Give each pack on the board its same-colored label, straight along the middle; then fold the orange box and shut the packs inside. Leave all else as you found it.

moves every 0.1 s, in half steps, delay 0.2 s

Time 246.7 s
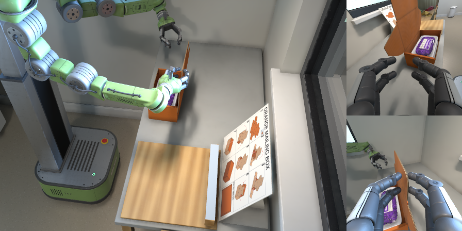C548 R508756537540526588591503458007t519490647i518513647m482514647r482486647e410737508 L502783627534542416406521472034t519525646i518475647m482475647r482525646e415738643

Ri500494500m500494500r500506500
Rt500501499i500499499m500499499r500506500
Rt500504498i500497498m500496498r500501499
Rt500511495i500487494m500487494r500509495
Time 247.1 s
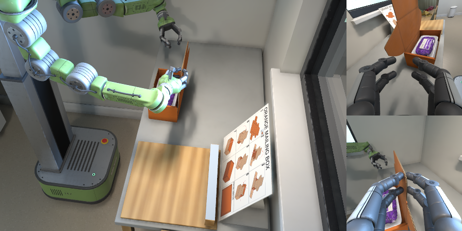C548 R508756536540526588591503458001t519492648i518509648m482511648r482493647e410737508 L502783627534542416406521472034t519525646i518475647m482475647r482525646e415738643

Rt500517492i500478489m500478489r500518490
Rt500521489i500472485m500472485r500523487
Ri500473485r500521488
R498498498
hold
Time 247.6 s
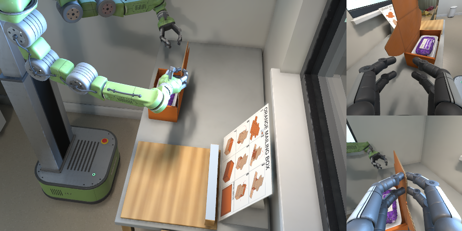C548 R508756537539526588591503458000t519494647i518508647m482509647r482496645e410737508 L502783627534542416406521472034t519525646i518475647m482475647r482525646e415738643

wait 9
R488500501492496481500
R476502502484490461500
R470504503480486454500
R472506503477486452500
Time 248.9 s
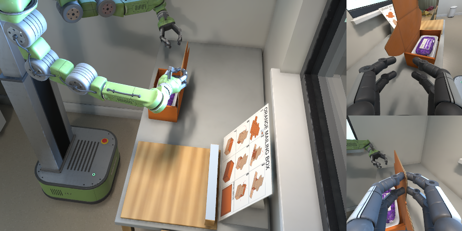C548 R506757537540526588592489462000t519495647i518508647m482508646r482495645e408739508 L502784627534542416406521472034t519525646i518475647m482475647r482525646e415738643

R474510502477486452500m500476487r500523487
R476514502477486452500
R478520502475486452500
R478524502475484452500t499516491m500478487
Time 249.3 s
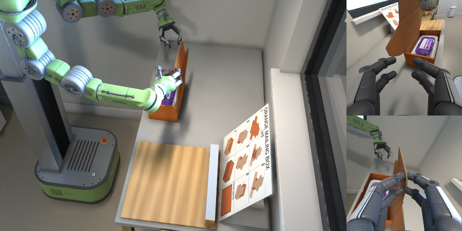C548 R501757538540525588586458473000t519497646i518510647m482506646r482493646e404742510 L502783627534542416406521472034t519525646i518475647m482475647r482525646e415738643

R480528502475484452500
R484530501475486452500r500527484
R486532501475486452500
R486532501476488454500
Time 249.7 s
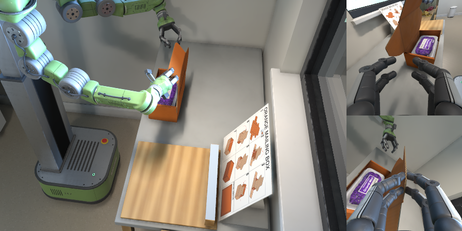C548 R497761538540524588565425492000t519497646i518509646m482506647r482493646e400747511 L502783627534542416406521472034t519525646i518475647m482475647r482525646e415738643

R488534501476488454500
R490534501474490452500m500476486r500524485
R494532501475490452500
R496532500476490454500
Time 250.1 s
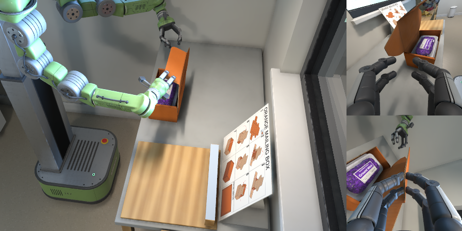C548 R495766539540525588536407510000t519496647i518508646m482508647r482494646e398751512 L502783627534542416406521472034t519525646i518475647m482475647r482525646e415738643

R500532500476492454500
R502532500474494452500
R504532498474496452500
R506532497474496454500t499519489m500477488
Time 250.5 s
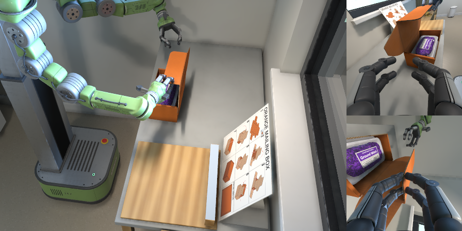C548 R495771539544525586502404528000t519495647i518508646m482507646r482494646e396755512 L502783627534542416406521472034t519525646i518475647m482475647r482525646e415738643

R508532497474496454500
R510530497472496454500
R514528497470494457500
R514526497470494461500
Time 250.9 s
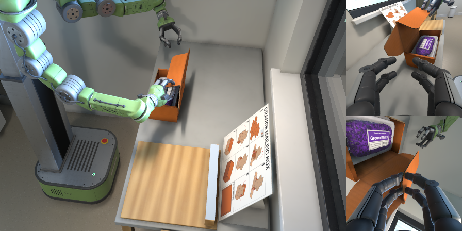C548 R497776538550524583470415544000t519495647i518508646m482507645r482493646e393758514 L502783627534542416406521472034t519525646i518475647m482475647r482525646e415738643

R510520497480496474500m500478490
R502514500
R498510500
hold
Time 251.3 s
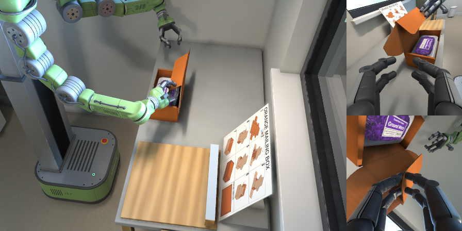C548 R500778538554523581452429552000t518494648i518508647m482507645r482492646e393760514 L502783627534542416406521472034t519525646i518475647m482475647r482525646e415738643

R496508500497498506500t500515492i500479489m500484493r500521489
R488500501506500524500t500505498i500492497m500494498r500507497
R480492504516500543500t500499500i500501500m500501500r500499500
R476486504523502552500t500499500
R478482504527502554500t500499499i500502500m500501500r500498500
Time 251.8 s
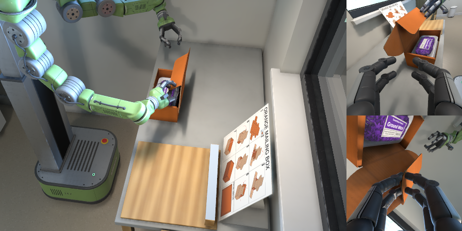C548 R499778538553524581456425550000t518494648i518509647m482508645r482493646e393760514 L502783627534542416406521472034t519525646i518475647m482475647r482525646e415738643

R484478503527504554500t500498499i500503500m500501500r500497500
R490474503525504554500t500493499i500506500m500505500r500494500
R492472503525506554500t500488499i500511499m500512500r500489500
R492472499525506552500t500485500i500514500m500520501r500485501
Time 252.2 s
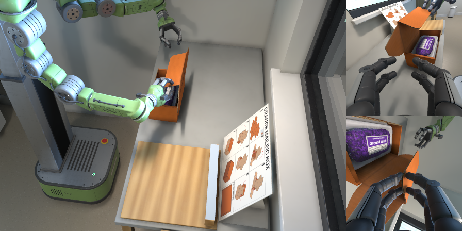C548 R495774539546526585487407535004t518491648i518511647m482511646r482491646e393757513 L502783627534542416406521472034t519525646i518475647m482475647r482525646e415738643

R487474485520504540500t500489500i500513500m500516501
R481474468515502527500t500495500i500509500m500507501r500494500
R475478448507502513500i500502500m500498501
R474480436505502508500i500498500m500496500
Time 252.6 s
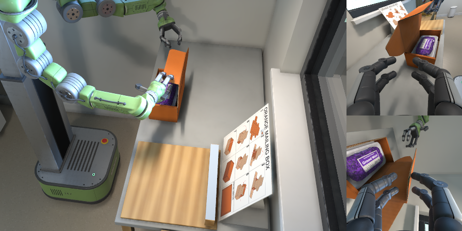C548 R492768537540527588524405518035t518475647i518526647m482529646r482476647e396753511 L502784627534542416406521472034t519525646i518475647m482475647r482525646e415738643

R481488425508510517500
R493498422513520531500e502482476
R508512429520530544500
R516520438523534552500
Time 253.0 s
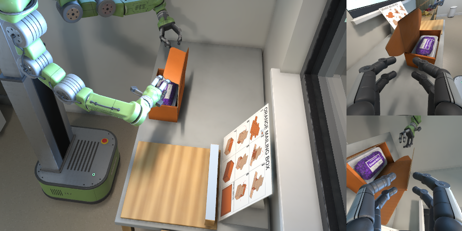C548 R488765524542527587536407511035t518475647i518526647m482526647r482475646e395751507 L502783627534542416406521472034t519525646i518475647m482475647r482525646e415738643

R521526444523536556500
R525522443523538556500
R525524443523538558500
R523524446521538556500
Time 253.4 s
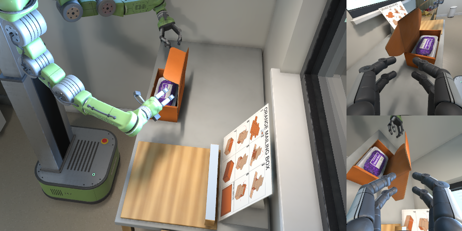C548 R492770511552530580566427485034t518475647i518525647m482526647r482475646e396748503 L502784627534542416406521472034t519525646i518475647m482475647r482525646e415737643

R526530455521536552500
R529538469518532547500
R528546497511520529500
R522546520503510514500
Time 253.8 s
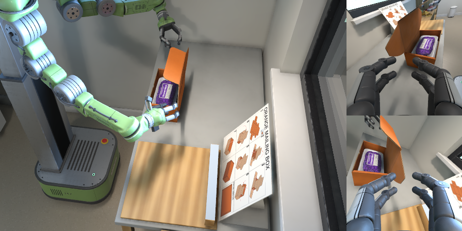C548 R498776500558539572581461456034t518475647i518525647m482526647r482475646e400745499 L502783627534542416406521472034t519525646i518475647m482475647r482525646e415737643

R512530523
hold
hold
hold
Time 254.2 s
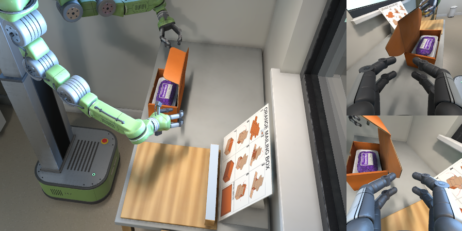C548 R502784502558542570581471449034t518475647i518525647m482526647r482475646e402746500 L502784627534542416406521472034t519525646i518475647m482475647r482525646e415737643

R502500522502502502500e504500500 L519498490e516512501
R508500543505504506500e498500520 L543498482500502500500e536514503
R507500556505504506500e497500516 L554498479500504500500e549506506
R505498554 L554498481
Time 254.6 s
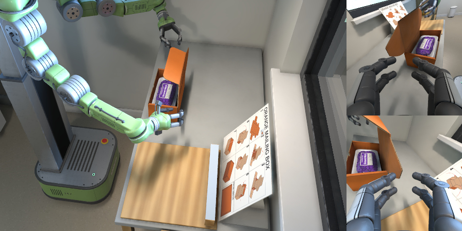C548 R503784505558542569581472449034t518475647i518525647m482526647r482475646e401746502 L505783626534542416406521472034t519525646i518475647m482475647r482525646e418739643

R501498554 L552498479500502500500
R499498550 L550498477
R499498530 L537498468502502498500
L520498460
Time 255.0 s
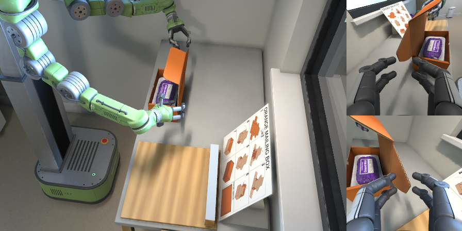C548 R505784516558543569581475447034t518475647i518525647m482526647r482475646e399747508 L516783621532542415405521475034t519525646i518475647m482475647r482525646e429737644

R498498498 L504498451
L491498449
L487498449
L488498453
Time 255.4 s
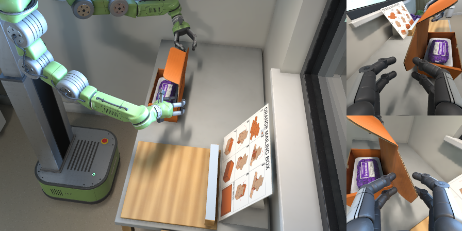C548 R505784519558543569581475447034t518475647i518525647m482526647r482475646e399747508 L520784613531543415405522476034t519525646i518475647m482475647r482525646e429738640

L491498471
hold
hold
hold
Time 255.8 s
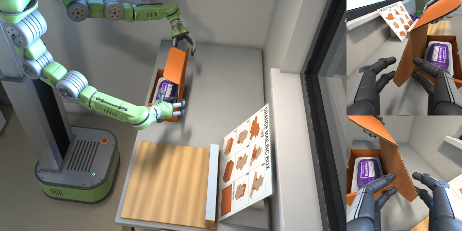C548 R504784518558542569581475447034t518475647i518525647m482526647r482475646e399747508 L518783605532543415405522476034t519525646i518475647m482475647r482525646e426739637

hold
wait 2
L496500500
R498498500
hold
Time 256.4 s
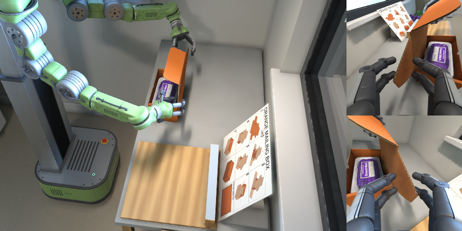C548 R505784519558542569581475447034t518475647i518525647m482526647r482475646e399747508 L518783606532542415405522476034t519525646i518475647m482475647r482525646e426739637

hold
R500498500 L500498498
R502498498 L502498496 B498501500
R505498493 L505498493 B496503500
R507498489 L507498491 B494504500
